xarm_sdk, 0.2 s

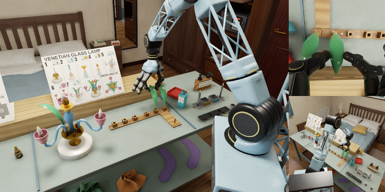R 519 -414 1016, -7 17 -98, 73 68 6, 27, tips 0 -26 175, 30 108 169, 0 24 177, -30 109 169. Base. Camera 283 652 1651, 22 -81 -54, -96 -27 1
arm.set_servo_cartesian([519.4, -413.8, 1016.4, 176.2, -9.7, 133.6])
arm.set_gripper_position(152)
arm.move_thumb(0.0, -26.5, 175.5)
arm.move_index(30.3, 108.0, 169.0)
arm.move_middle(0.0, 24.1, 177.3)
arm.move_ring(-30.3, 109.3, 169.0)
base.move(0.0, 0.0, 0.0)

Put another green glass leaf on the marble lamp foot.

arm.set_servo_cartesian([520.2, -411.8, 1043.3, 176.2, -9.7, 133.6])
arm.set_gripper_position(70)
arm.move_thumb(0.0, -16.1, 172.5)
arm.move_index(30.3, 100.1, 174.0)
arm.move_middle(0.0, 9.4, 172.3)
arm.move_ring(-30.3, 102.3, 173.1)
base.move(0.3, 0.0, 0.0)
